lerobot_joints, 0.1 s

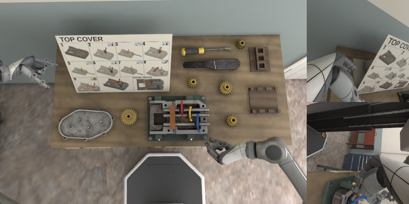R joints -14 49 -17 120 -83 63 37, 325 -165 95, 55 55 -62, -72 69 -2, 0, tips 17 41 135, 17 63 136, 7 47 74, -11 44 66. L joints 38 76 -48 74 132 -60 18, 598 461 160, -28 -82 -50, -87 0 49, 73, tips 9 9 133, 17 -111 135, 7 -47 80, -11 -44 71. Torso joints 817. Base. Camera 318 53 1051, 18 1 -98, -1 -100 -1
{"right_j1.pos": -14.2, "right_j2.pos": 48.9, "right_j3.pos": -17.4, "right_j4.pos": 120.0, "right_j5.pos": -83.3, "right_j6.pos": 62.7, "right_j7.pos": 37.3, "right_grip.pos": 0, "right_thumb_x.pos": 16.9, "right_thumb_y.pos": 41.1, "right_thumb_z.pos": 135.2, "right_index_x.pos": 16.9, "right_index_y.pos": 62.8, "right_index_z.pos": 136.2, "right_middle_x.pos": 6.8, "right_middle_y.pos": 47.3, "right_middle_z.pos": 74.2, "right_ring_x.pos": -11.0, "right_ring_y.pos": 44.5, "right_ring_z.pos": 65.7, "left_j1.pos": 38.4, "left_j2.pos": 75.5, "left_j3.pos": -48.4, "left_j4.pos": 73.8, "left_j5.pos": 131.9, "left_j6.pos": -59.9, "left_j7.pos": 18.1, "left_grip.pos": 70, "left_thumb_x.pos": 8.8, "left_thumb_y.pos": 9.3, "left_thumb_z.pos": 133.2, "left_index_x.pos": 16.5, "left_index_y.pos": -111.4, "left_index_z.pos": 134.6, "left_middle_x.pos": 7.1, "left_middle_y.pos": -47.4, "left_middle_z.pos": 79.6, "left_ring_x.pos": -11.0, "left_ring_y.pos": -43.5, "left_ring_z.pos": 70.9, "t1.pos": 817.4, "forward.pos": 0.0, "left.pos": 0.0, "turn_left.pos": 0.0}

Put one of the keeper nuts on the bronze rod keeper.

{"right_j1.pos": -13.4, "right_j2.pos": 45.4, "right_j3.pos": -18.8, "right_j4.pos": 129.2, "right_j5.pos": -95.2, "right_j6.pos": 56.8, "right_j7.pos": 55.3, "right_grip.pos": 0, "right_thumb_x.pos": 17.8, "right_thumb_y.pos": 48.7, "right_thumb_z.pos": 133.2, "right_index_x.pos": 18.7, "right_index_y.pos": 54.9, "right_index_z.pos": 134.7, "right_middle_x.pos": 6.7, "right_middle_y.pos": 47.2, "right_middle_z.pos": 73.9, "right_ring_x.pos": -10.9, "right_ring_y.pos": 44.5, "right_ring_z.pos": 65.6, "left_j1.pos": 38.5, "left_j2.pos": 75.3, "left_j3.pos": -48.5, "left_j4.pos": 73.6, "left_j5.pos": 131.8, "left_j6.pos": -59.9, "left_j7.pos": 18.1, "left_grip.pos": 70, "left_thumb_x.pos": 9.2, "left_thumb_y.pos": 8.9, "left_thumb_z.pos": 133.8, "left_index_x.pos": 16.5, "left_index_y.pos": -111.4, "left_index_z.pos": 134.6, "left_middle_x.pos": 7.1, "left_middle_y.pos": -47.3, "left_middle_z.pos": 79.1, "left_ring_x.pos": -11.0, "left_ring_y.pos": -43.7, "left_ring_z.pos": 70.6, "t1.pos": 817.4, "forward.pos": 0.0, "left.pos": 0.0, "turn_left.pos": 0.0}
